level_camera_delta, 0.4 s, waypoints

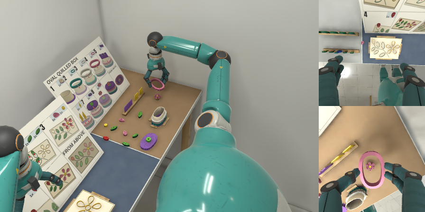R -23 824 1123, 1 100 0, 87 -1 49, 53, tips 0 -35 146, 12 35 147, -12 35 147. L -318 655 372, 0 100 0, 45 0 89, 126, tips 0 75 145, 12 -74 147, -12 -74 147. Base. Camera 915, -1 66 75, 100 1 0

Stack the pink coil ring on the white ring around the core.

R504500420500552500486t500514498i500489498m500489499 L500500500 B500500500
